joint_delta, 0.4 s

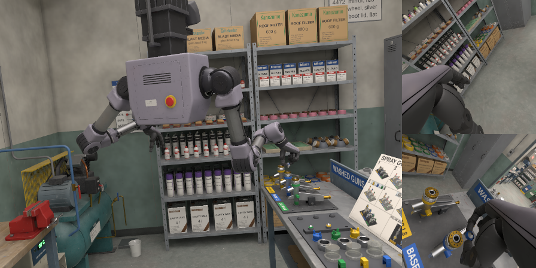R joints 10 5 97 -16 -78 34, 517 -354 170, -2 1 -100, 82 -57 -2, 7, tips 15 30 108, 22 59 109, 5 45 63, -12 43 55, -28 40 51. L joints -15 48 137 28 -76 34, 401 362 283, 0 0 -100, -100 0 0, 96, tips 15 12 123, 26 -105 124, 5 -106 125, -16 -106 122, -40 -102 103. Torso joints 654. Base. Camera -1134 -683 583, 89 44 -13, 43 -90 -8

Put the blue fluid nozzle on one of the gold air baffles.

R503494470502532496493t501506498i500493496m500499500r500499500l500500500 L501500499501500500500 B500500500
